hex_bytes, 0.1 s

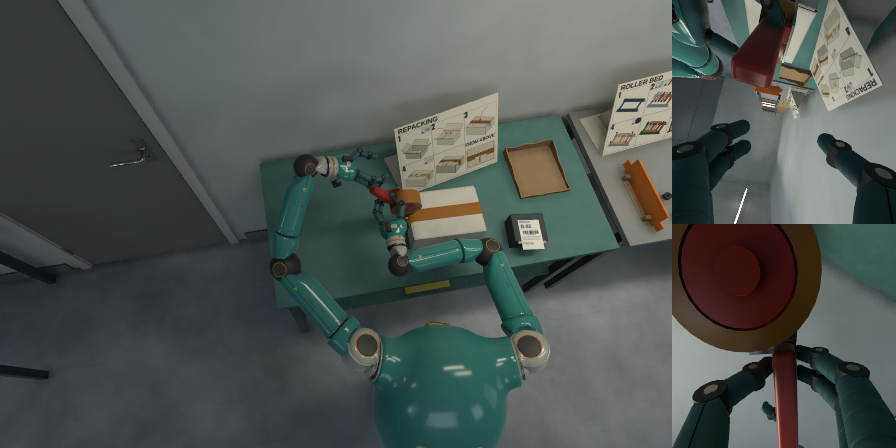R 132 1316 648, -11 3 99, -84 53 -11, 16, tips 0 -17 145, 12 16 147, -12 16 146. L 94 1173 682, 89 40 21, -28 13 95, 71, tips 0 44 146, 12 -44 147, -12 -43 146. Base. Camera 1595, -3 92 39, 100 3 0

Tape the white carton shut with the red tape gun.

7C08877FC810808760FE08007F68108007EC7EF800800800800800800800800800718800800800800800800800800800800800800
